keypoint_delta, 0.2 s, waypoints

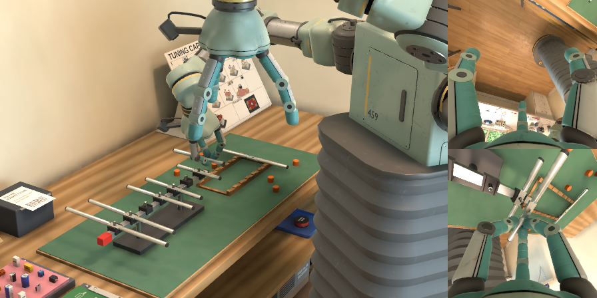R -29 762 1694, 21 92 32, 51 -38 77, 7, tips 0 -17 148, 8 5 146, -7 5 147. L 16 371 975, 0 100 0, -38 0 92, 142, tips 0 82 147, 71 -41 147, -71 -41 147. Base. Camera 906, 0 40 92, 100 -1 0

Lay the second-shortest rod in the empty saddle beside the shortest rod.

R470512452505496506498501495t500508496i497494497m503493497 L501500500499499500499500500 B501500500
